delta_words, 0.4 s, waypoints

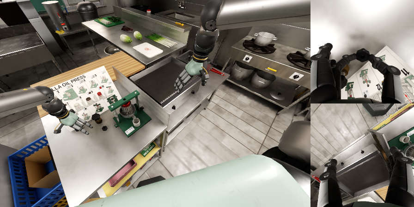R 184 394 440, 0 100 0, -97 0 -24, 126, tips 0 -75 145, 23 74 147, 0 74 147, -23 74 147. L -499 663 336, -1 100 -1, -98 0 19, 26, tips 0 24 144, 23 -78 145, 0 -20 145, -23 -78 145. Base. Camera 726, 0 78 63, 100 0 0

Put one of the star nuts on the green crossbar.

R right 0 tipaway 0 L right 41 up 98 away 12 ccw 22 close 15t500476490i500500500m500534483r500500500 B500500500
